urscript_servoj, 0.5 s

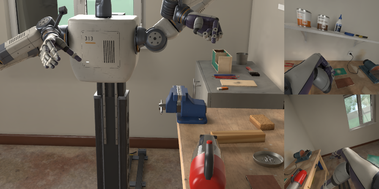R joints 69 42 -50 144 -145 86 -60, 469 -41 342, 40 75 -52, 91 -36 18, 96, tips 15 -12 123, 21 106 124, 4 106 125, -13 107 122, -28 104 102. L joints 16 133 6 139 -110 87 -17, 419 434 405, 75 21 -62, 15 -98 -15, 0, tips 21 -44 80, 17 -47 124, 6 -44 74, -10 -40 66, -22 -39 60. Torso joints 722. Camera 1674 319 622, -95 -9 -31, -9 100 0
servoj([1.2061, 0.7272, -0.8659, 2.5069, -2.5376, 1.5048, -1.0406]) # right
rq_move(0) # right
set_thumb([0.015, -0.012, 0.123]) # right
set_index([0.021, 0.106, 0.124]) # right
set_middle([0.004, 0.106, 0.125]) # right
set_ring([-0.013, 0.107, 0.122]) # right
set_little([-0.028, 0.104, 0.102]) # right
servoj([0.2854, 2.3127, 0.0976, 2.4265, -1.9230, 1.5271, -0.3011]) # left
rq_move(255) # left
set_thumb([0.021, -0.044, 0.080]) # left
set_index([0.017, -0.047, 0.124]) # left
set_middle([0.006, -0.044, 0.074]) # left
set_ring([-0.010, -0.040, 0.066]) # left
set_little([-0.022, -0.039, 0.060]) # left
set_torso([0.722])

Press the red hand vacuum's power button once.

servoj([1.2064, 0.7280, -0.8645, 2.5055, -2.5351, 1.5029, -1.0416]) # right
servoj([-0.2990, 2.3328, 0.2051, 2.3048, -2.3942, 1.5031, -0.2874]) # left
set_thumb([0.022, -0.045, 0.081]) # left
set_index([0.017, -0.048, 0.125]) # left
